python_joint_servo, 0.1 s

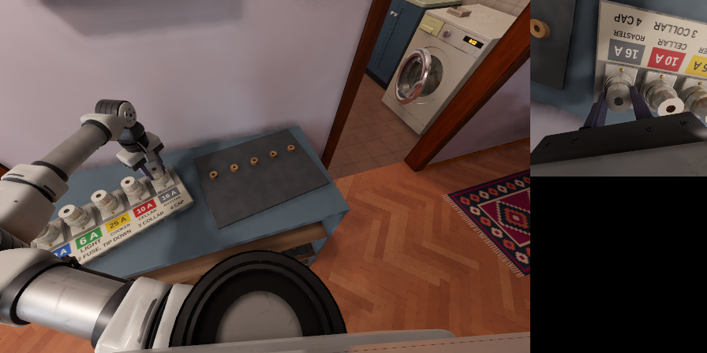R joints -81 95 97 92 86 83 114, 689 325 882, 0 0 -100, -83 55 0, 39. Torso joints 641. Base. Camera 244 -4 1424, 60 -4 -80, -6 -100 0
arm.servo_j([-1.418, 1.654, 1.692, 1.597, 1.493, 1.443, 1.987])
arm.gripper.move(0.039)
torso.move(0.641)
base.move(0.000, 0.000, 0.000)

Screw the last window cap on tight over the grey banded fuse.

arm.servo_j([-1.416, 1.654, 1.692, 1.597, 1.492, 1.452, 2.099])
arm.gripper.move(0.030)
